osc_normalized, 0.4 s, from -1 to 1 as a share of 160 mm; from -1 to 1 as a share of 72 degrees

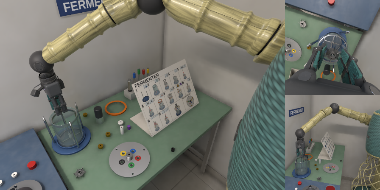R 910 73 228, 0 0 -100, 96 -26 0, 44. Base. Camera 208 408 784, 46 -66 -59, -83 -56 -2

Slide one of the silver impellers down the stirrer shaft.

[-0.006, -0.037, -0.361, 0.000, 0.000, 0.000, 0.38, 0.000, 0.000, 0.000]
